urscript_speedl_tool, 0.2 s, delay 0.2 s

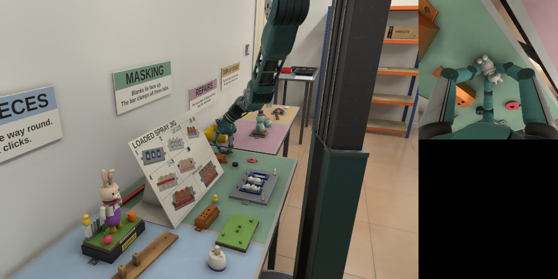R 82 581 1373, 0 100 0, 100 0 -9, 27, tips 0 -22 152, 20 12 152, -18 10 151. Base. Camera 601, 0 36 93, 100 0 0

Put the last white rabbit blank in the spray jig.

speedl(in_tool([-0.005, 0.005, -0.149, -0.04, 0.02, -0.13]), a=5)
rq_move(233)
set_thumb([0.000, 0.000, 0.000])
set_index([0.001, -0.007, 0.002])
set_middle([0.001, 0.007, 0.002])
set_base([0.000, 0.000, 0.00])
